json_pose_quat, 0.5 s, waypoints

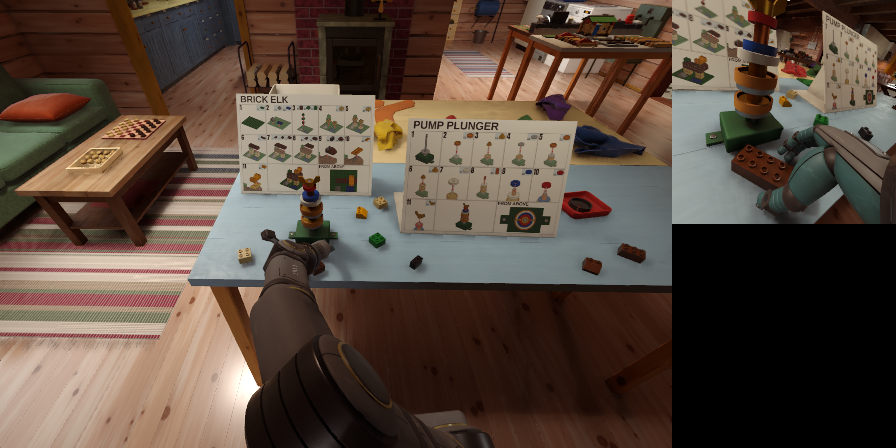R 507 170 799, 44 25 -86, 51 -86 1, 50, tips 13 8 105, 20 71 106, 6 71 105. Base. Head -5 42. Camera 23 152 1344, 74 -7 -67, -9 -100 0
{"arm": {"position": [0.507, 0.170, 0.799], "rotation": [0.066, -0.932, -0.254, -0.252], "gripper": 0.050, "thumb": [0.013, 0.008, 0.105], "index": [0.020, 0.071, 0.106], "middle": [0.006, 0.071, 0.105]}, "base": [0.000, 0.000, 0.000], "head": [-0.089, 0.734]}

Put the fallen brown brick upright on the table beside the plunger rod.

{"arm": {"position": [0.484, 0.177, 0.866], "rotation": [0.066, -0.919, -0.322, -0.216], "gripper": 0.074, "thumb": [0.013, -0.004, 0.105], "index": [0.020, 0.083, 0.106], "middle": [0.006, 0.083, 0.105]}, "head": [-0.088, 0.736]}
